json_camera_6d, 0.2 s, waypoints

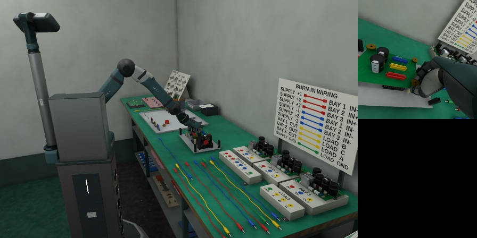R 101 105 1661, 5 83 55, 99 0 -10, 8, tips 11 31 124, 15 64 125, 7 45 62. Base. Camera 1527, -3 -94 -33
{"arm": {"position": [0.101, 0.105, 1.661], "rotation": [0.084, -0.554, 0.828, 0.995, 0.001, -0.100], "gripper": 0.008, "thumb": [0.011, 0.031, 0.124], "index": [0.015, 0.064, 0.125], "middle": [0.007, 0.045, 0.062]}, "base": [0.000, 0.000, 0.000]}

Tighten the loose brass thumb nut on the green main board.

{"arm": {"position": [0.101, 0.105, 1.661], "rotation": [0.088, -0.553, 0.829, 0.995, 0.004, -0.104], "gripper": 0.010, "thumb": [0.010, 0.028, 0.124], "index": [0.015, 0.066, 0.125], "middle": [0.007, 0.044, 0.063]}, "base": [0.000, 0.000, 0.001]}
